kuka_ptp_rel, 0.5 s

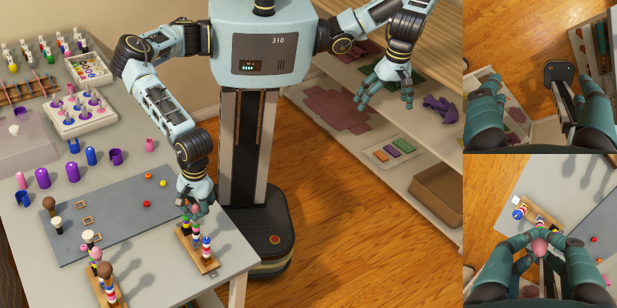R joints 111 35 -123 77 113 -75 151, 561 -228 168, 0 0 -100, -46 -89 0, 0, tips 19 -6 131, 19 5 131, -19 6 131, -19 -6 131. L joints -9 130 30 112 -47 90 -54, 385 277 361, 0 0 -100, 0 -100 0, 112, tips 19 66 131, 19 -66 131, -19 -66 131, -19 66 131. Torso joints 697. Base. Camera 1333 -246 1076, -73 10 -68, 10 99 4

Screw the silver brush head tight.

R: PTP_REL {A1 0.09, A2 -0.04, A3 -0.17, A4 -0.04, A5 0.18, A6 0.12, A7 7.61}
R: GRIP(22.3)
R: SET_thumb({thumb_x 0.0, thumb_y -20.3, thumb_z 3.4})
R: SET_index({index_x 0.0, index_y 28.6, index_z 6.5})
R: SET_middle({middle_x 0.0, middle_y 28.9, middle_z 6.9})
R: SET_ring({ring_x 0.0, ring_y -26.4, ring_z 6.5})
